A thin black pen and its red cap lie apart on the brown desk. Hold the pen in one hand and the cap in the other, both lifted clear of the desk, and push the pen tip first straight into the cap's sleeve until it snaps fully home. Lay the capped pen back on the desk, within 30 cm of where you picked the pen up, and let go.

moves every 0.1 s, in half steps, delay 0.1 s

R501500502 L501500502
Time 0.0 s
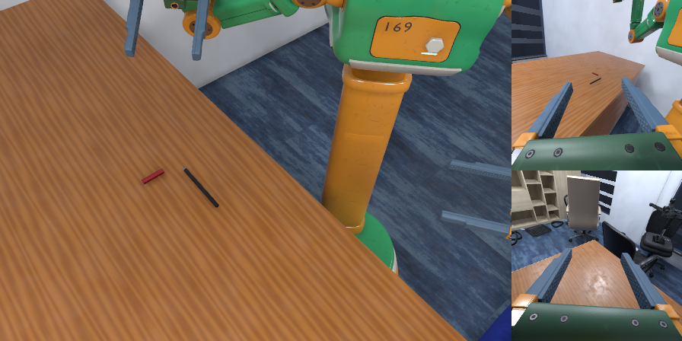C551 R470617395496530405400499504080e478648465 L578666378405507531528475593080e645651408

R501504502 L501504502
R504516503e500516500 L501516502e500518500
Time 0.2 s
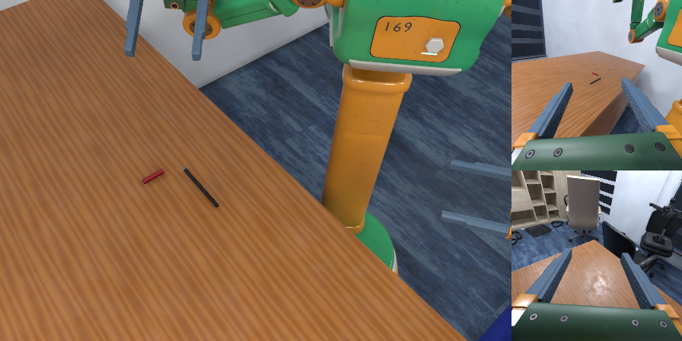C551 R470617395496530405400500504080e478648465 L578666378405507531528475593080e645651408

R504532503e497534499 L502534504e500536500
R501544502e500546500 L503546501e499544498
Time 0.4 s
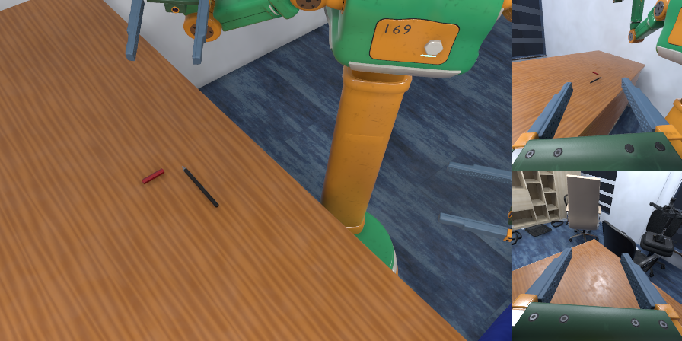C551 R470620395496530405400500504080e478650465 L578669378405507531528475593080e644653408

R501552502e505552502 L503552501e495546498
R501550502e505550502 L501550502e495544498
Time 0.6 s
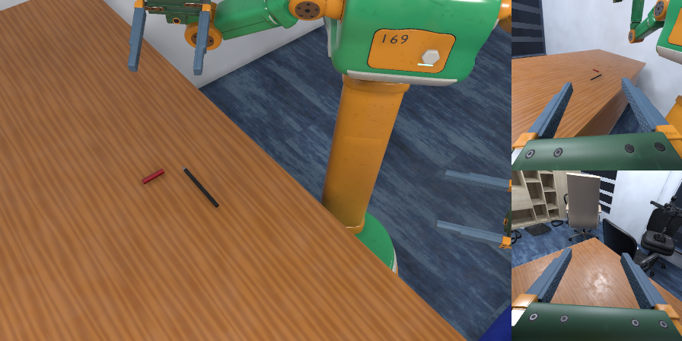C551 R470626395496530405400500504080e478655465 L578674378405507531528475593080e644658408

R502540504e500540500 L501540502e499540498
R504538503e497538499 L501538502e500540500
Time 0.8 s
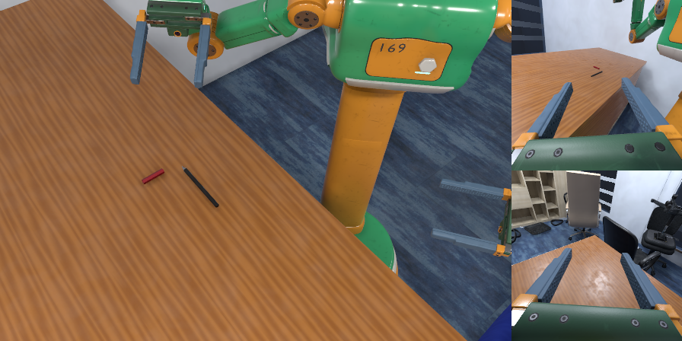C551 R470631395496530405400500504080e479661465 L578680378405507531528475593080e644663408

R503540501e500540500 L502540504e500542500
R503536501e497538499 L502538504e500540500
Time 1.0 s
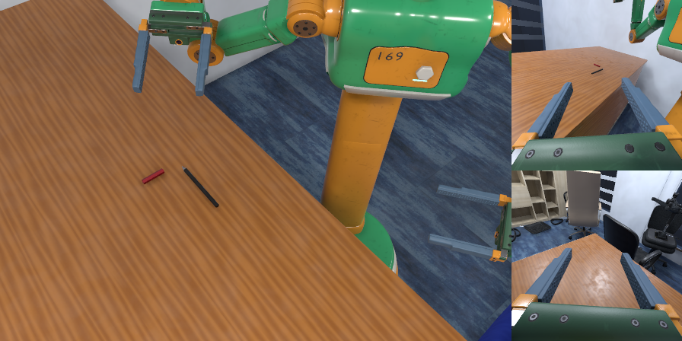C551 R470635395496530405400500504080e479665465 L578684378405507531528475593080e644667408

R501526502e492526497 L503526501e504534500
hold
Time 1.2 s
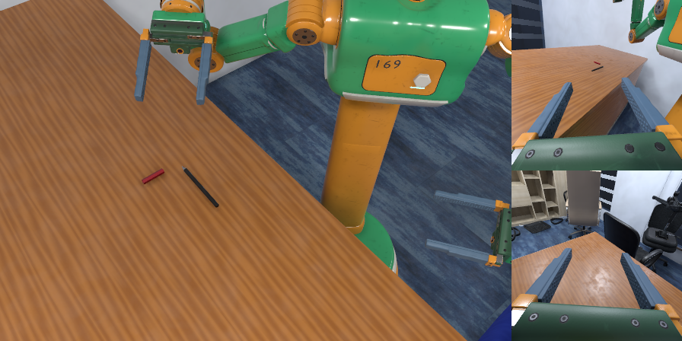C551 R470638395496530405400500504080e479669465 L578687378405507531528475593080e644672408

hold
hold
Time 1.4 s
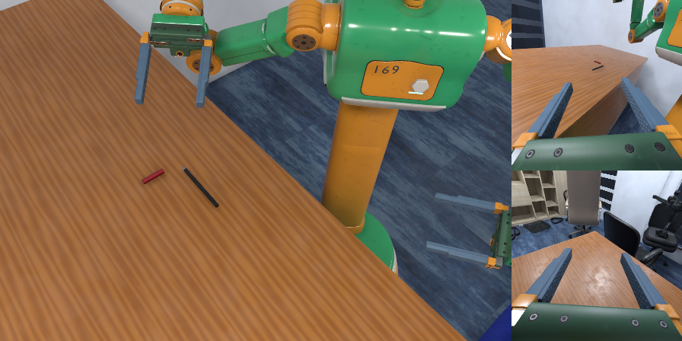C551 R470640395496530405400499504080e478671465 L578688378405507531528475593080e645674408

hold
hold
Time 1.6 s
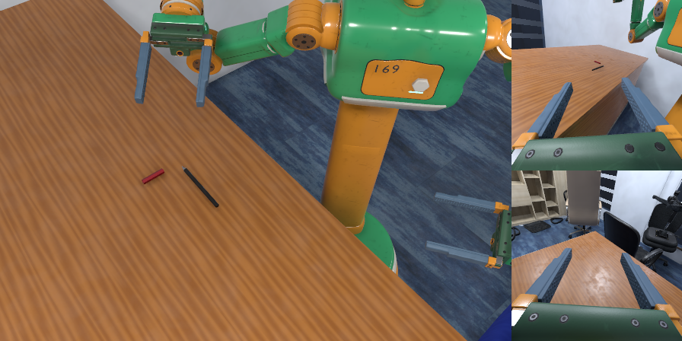C551 R470640395496530405400500504080e478670465 L578688378405507531528475593080e645674408

R502518513506496504460 L487502506492498497460
R498540523516492506460 L473504513482496495460
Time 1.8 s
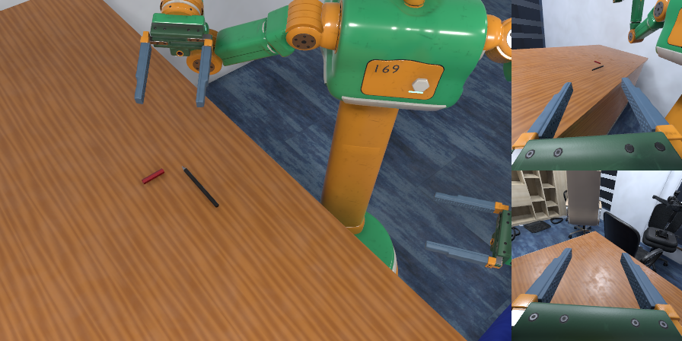C551 R470640395496530405400499504079e478671465 L578688378405508531528476593080e645674408

R495560536522488509461 L460504519474494493460
R492574544528486511500e517510534 L452504521469492491480
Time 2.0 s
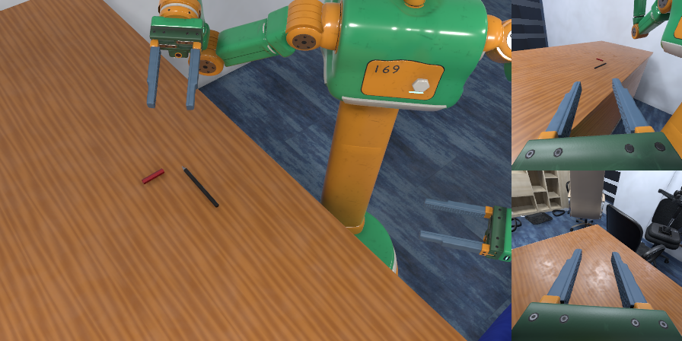C551 R470644397498535406400497501048e478672466 L575689379405511529527480594050e646674410

R492584548529484510500e523504556 L451504522466492490500
R491590551531482509500e526498563 L449504523465492488500
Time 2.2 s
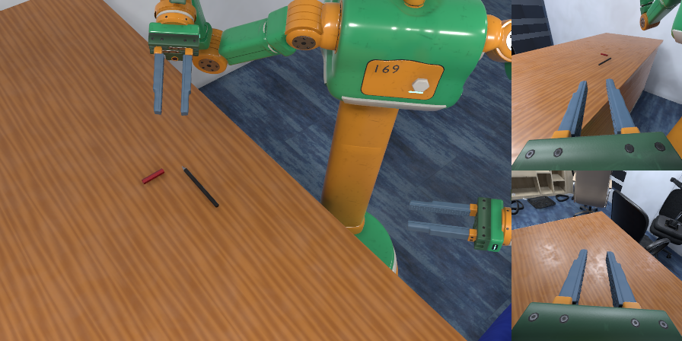C551 R469652402501544410400493495030e480673469 L569689381405517525524490597030e648674412

R490594554532482511500e527492560 L449504523465494488500
R490596554532480511500e526488554 L448504521465496488500
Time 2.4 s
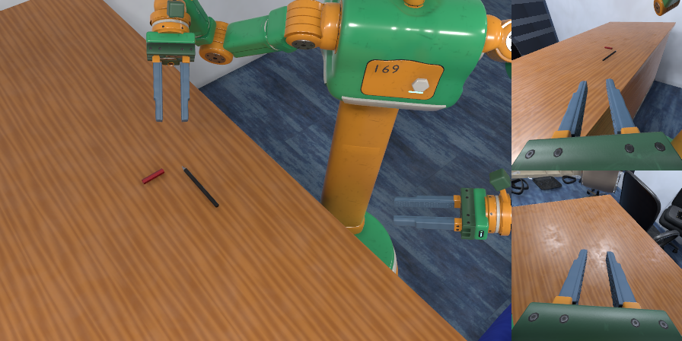C551 R467664408506556417402490486030e483673476 L562690384405526518520505598030e650674414

R492594553531480509500e522488541 L448504521464496486500
R493592550531480509500e517494525 L447502524466496485500
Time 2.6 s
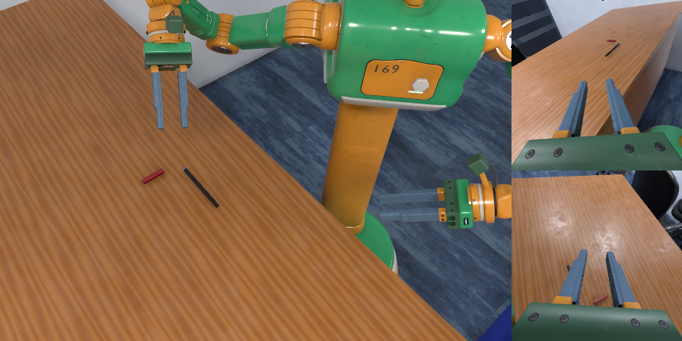C551 R466672413509563423403488479030e486672482 L558690386406531515520513597030e650673413

R494590547529478508500e510496515 L449502523466498485500
R495586545529478508500 L449502523465500484500
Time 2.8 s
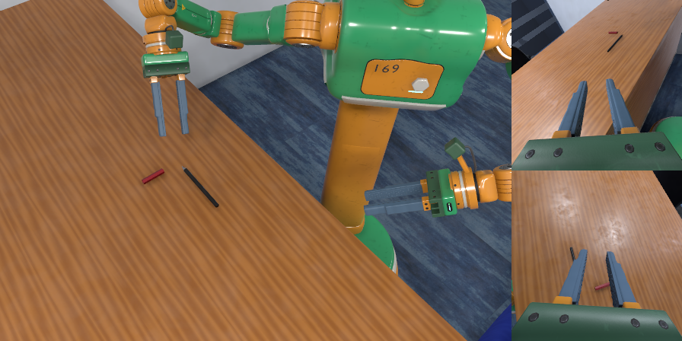C551 R465683418513571431405488470030e488672485 L552690389408538509519525595030e649672411

R497580539530478508500 L449502523467500483500
R500574531529476506500 L449502523467502483500
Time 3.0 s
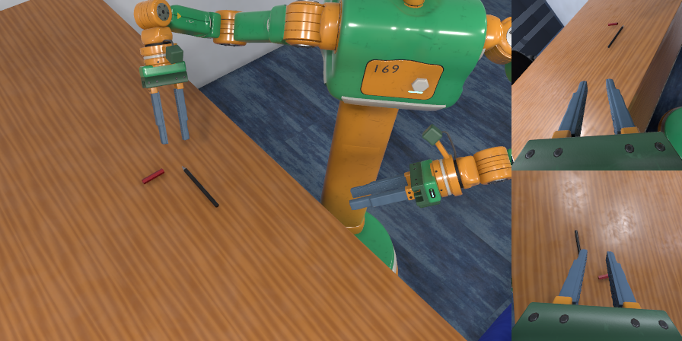C551 R464695424517580442409490459030e489671486 L544691392411546502522538590030e646671408

R502564523527476505500 L448502521467502483500
R504552518527478505500 L448502521469502482500
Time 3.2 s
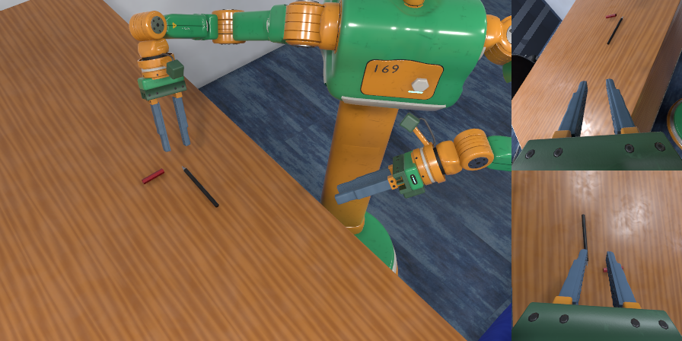C551 R464703427521586453414493450030e488670486 L539691394415552497526547585030e641671404

R503538512522482505500 L449500523470502479500
R505526506517486503500 L451500522470504479500
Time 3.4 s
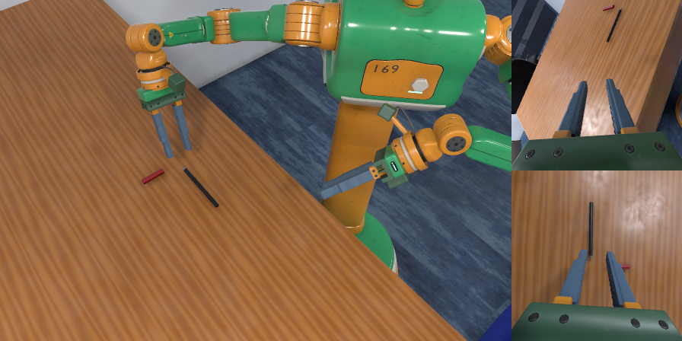C551 R465708429523590463418497442030e487669485 L533692396419558491530554578030e633672400

R504512505509492500500 L453500523471504481500
L456500524472506480500
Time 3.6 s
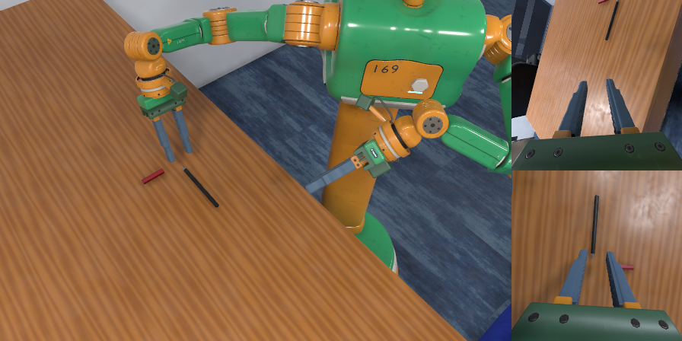C551 R465710429524592468421499439030e485668484 L528692398422562487534559573030e622671397

L463498520478506482500
L472500516484504486500
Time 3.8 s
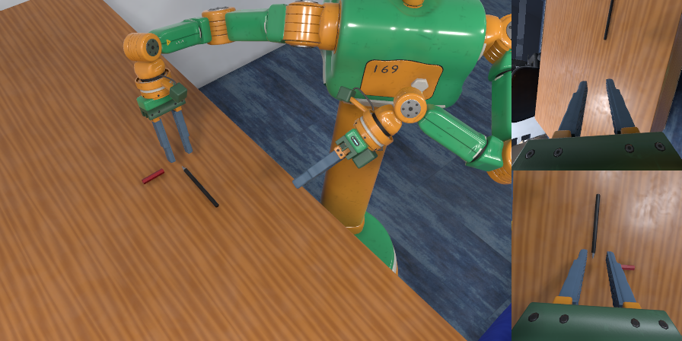C551 R465710429524592470421500438030e485668483 L522692401428567480542564564030e612669395

L487500511492502493500
hold
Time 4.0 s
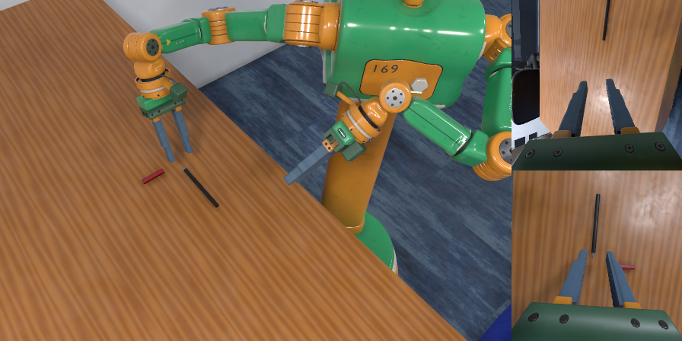C551 R465710429524592469421500438030e485668483 L519692402431569478545565561030e605666395

L503498501
hold
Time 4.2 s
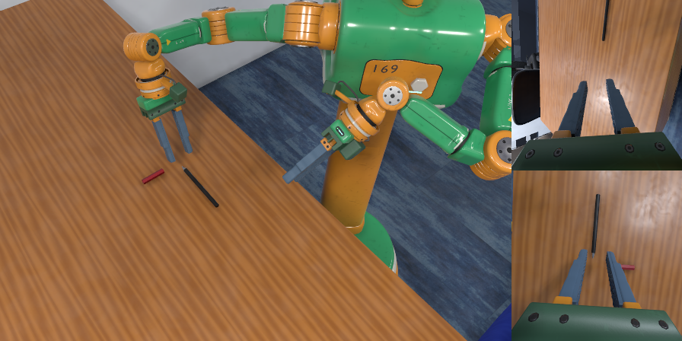C551 R465710429524592469421500438030e485668483 L519692402431569478546565560030e604666395

hold
hold
hold
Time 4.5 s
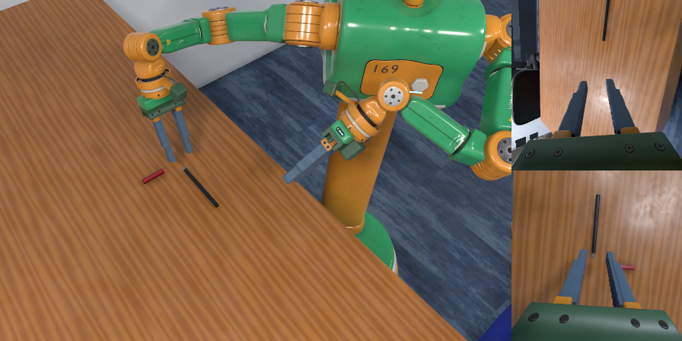C551 R465710429524592469421500438030e485668483 L519692402431569478546565561030e604666395

L504500503
hold
hold
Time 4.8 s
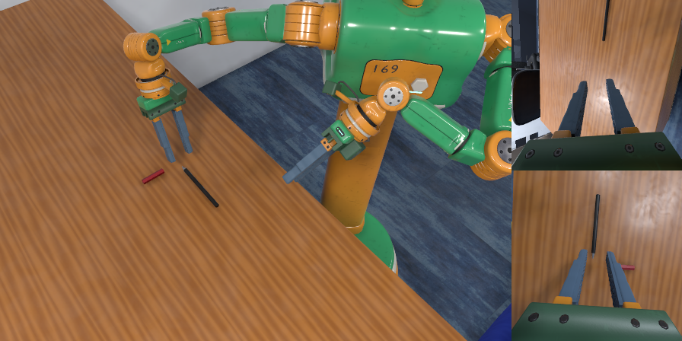C551 R465710429524592469421500438030e485668483 L519692402431569478546565561030e605666395

hold
R512516497
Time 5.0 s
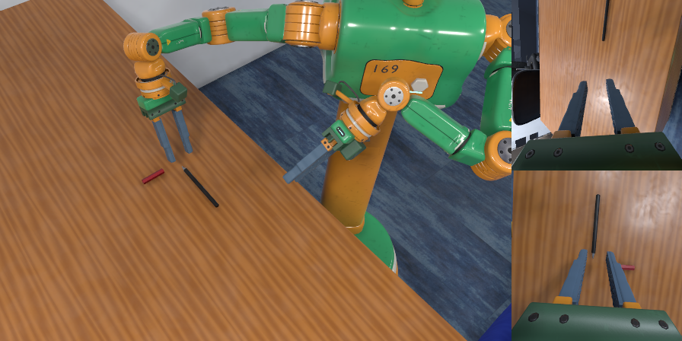C551 R465710429524592469421500438030e485668483 L519692402431569478546565561030e605666395

R518532491
R519540489
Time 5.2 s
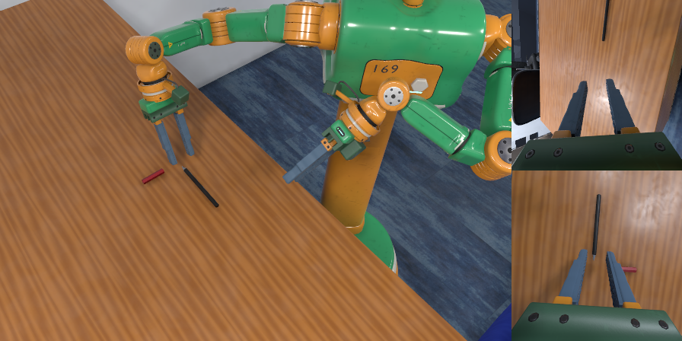C551 R466713428524592469421500438030e485668483 L519692402431569478546565561030e605666395

R519540489
R515534490
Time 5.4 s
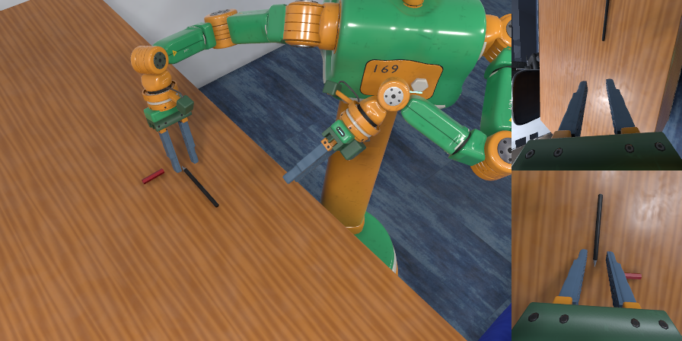C551 R468716427524592470421500438030e486670484 L519692402431569478546565561030e605666395

R510524493
R505514497
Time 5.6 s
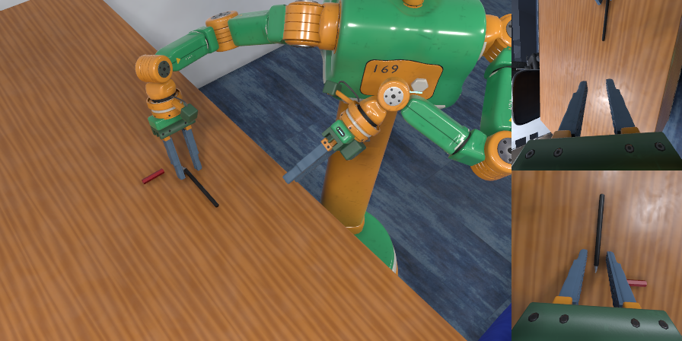C551 R470721426524592469421500438030e487671483 L519692402431569478546565561030e605666395

R504508498
hold
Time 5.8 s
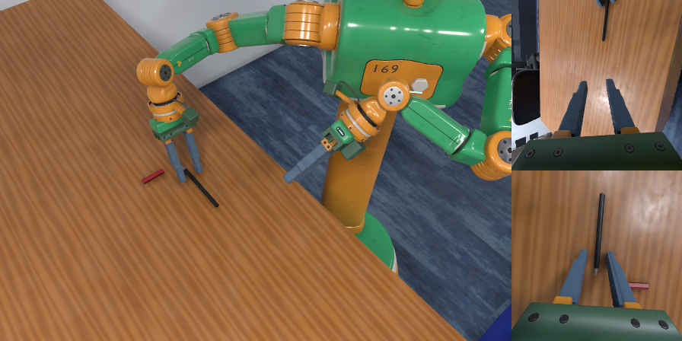C551 R470722426524592469421500438030e487672483 L519692402431569478546565560030e605666395

hold
hold
R503506501500500500470
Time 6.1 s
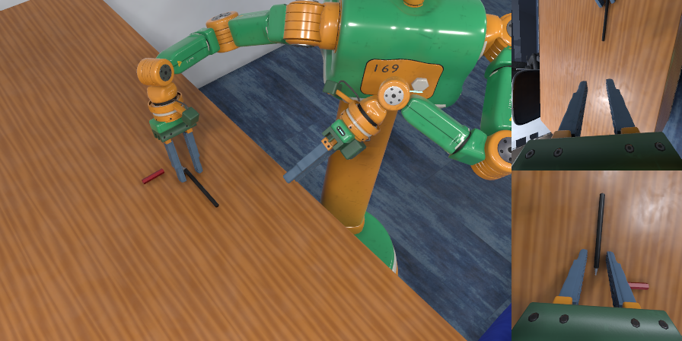C551 R470722426524592469421500438030e487672483 L519692402431569478546565560030e604666395

hold
hold
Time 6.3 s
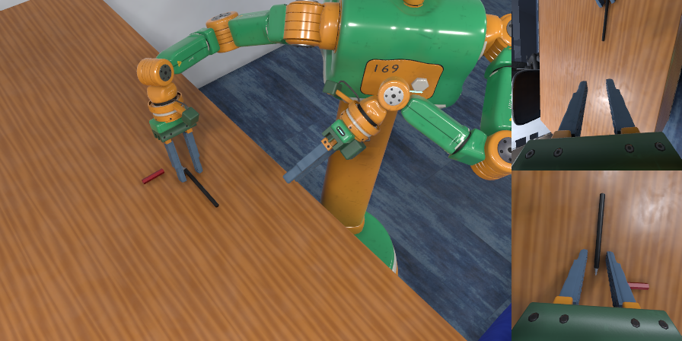C551 R470722426525592470421500438020e487672483 L519692403431569478546565560030e604666395

L496502497
R497502495
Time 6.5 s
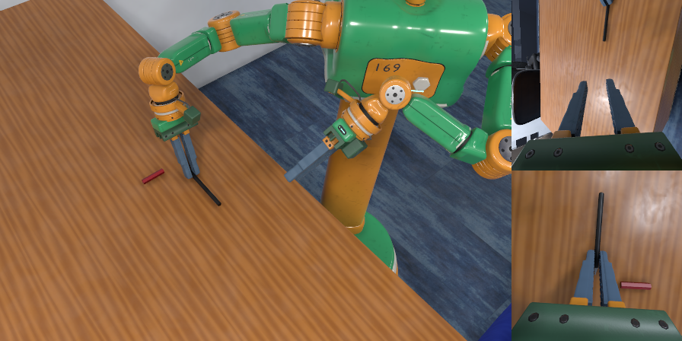C551 R471722426524592469421500438007e487672483 L520692403431569478546565560030e604666395

R500496496
R503486496
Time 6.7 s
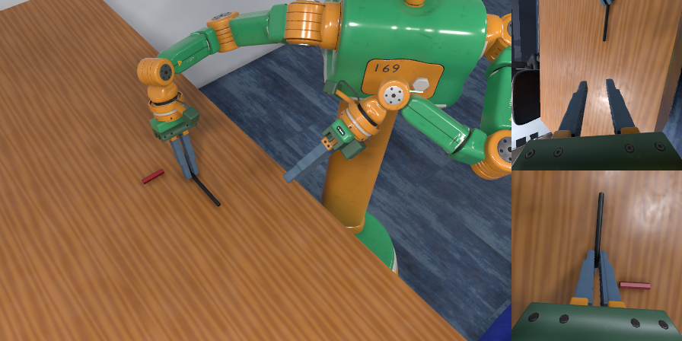C551 R470722426525592470421501438007e487672483 L519692403431569478546565560030e604666395

R508472498500498500500
R519458493498494501500
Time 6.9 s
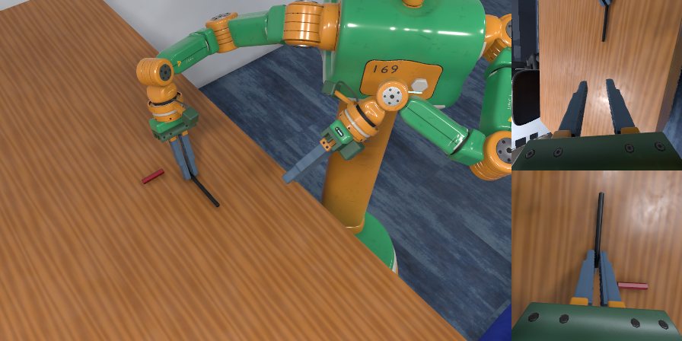C551 R470721425524592469421500438007e487672483 L519692402431569478546565561030e604666395

R531448487498490501500
R549446476498486501500
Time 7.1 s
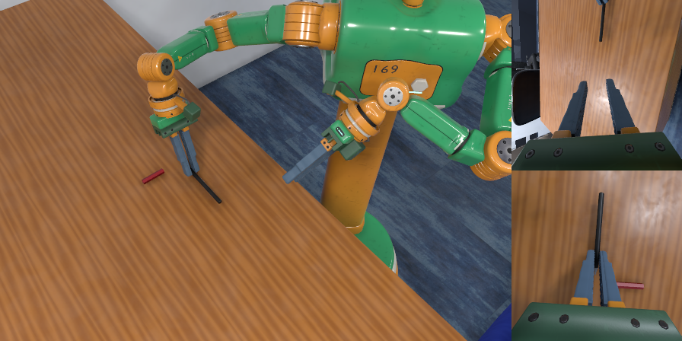C551 R471717425524592470423499437007e487671483 L519692402431569478546565560030e604666395

R563448465498482501500
R575456457497480499500
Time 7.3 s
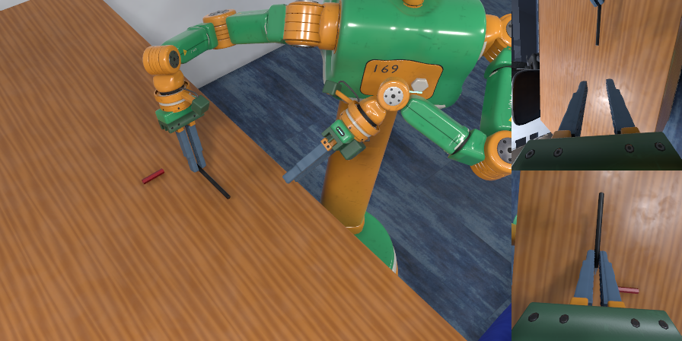C551 R476711422525592471426499433007e485669482 L519692402431569478546565560030e604666395

R581464456496482497500
R583470455496484497500
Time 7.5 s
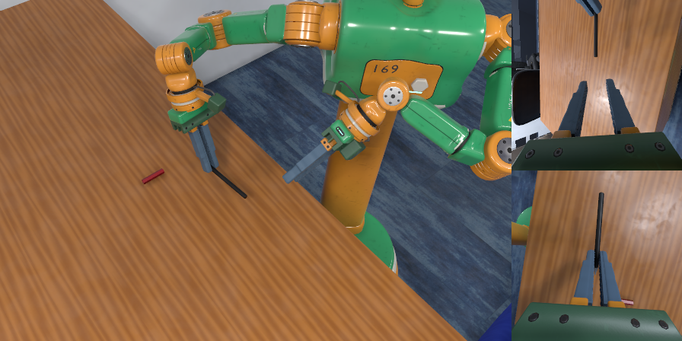C551 R482707419525593472429498429007e482668480 L519692402431569478546565561030e604666395

R581474456496486497500
R572480461496488497500
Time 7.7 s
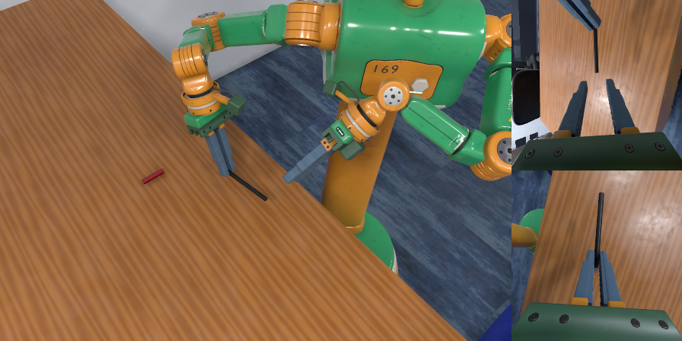C551 R492703413527592473435497424007e479666476 L519692402431569478546565561030e604666395

R558484468496492497500
R541488478496496497500
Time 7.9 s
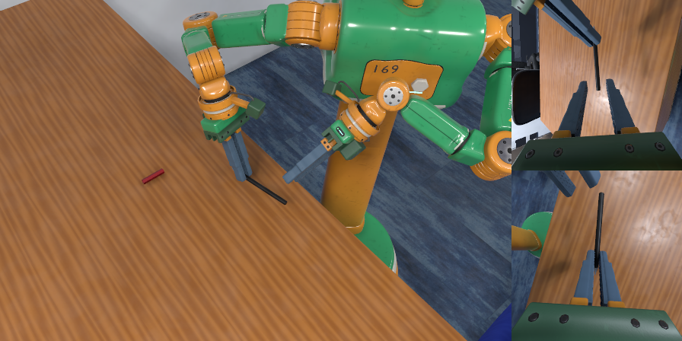C551 R500701408528592474439497421007e476663471 L519692402431569478546565561030e604666395

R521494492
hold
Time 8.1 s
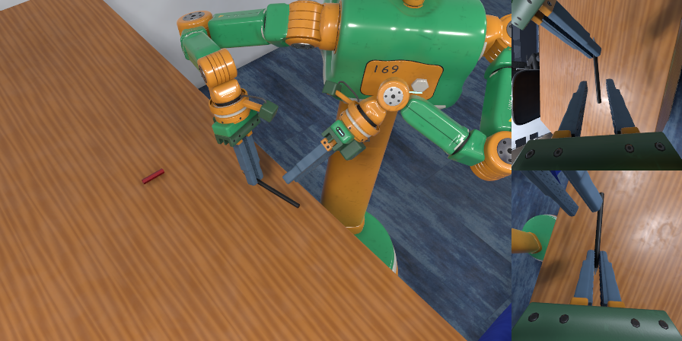C551 R504700406529592474440497420007e474661468 L519692402431569478546565561030e604666395

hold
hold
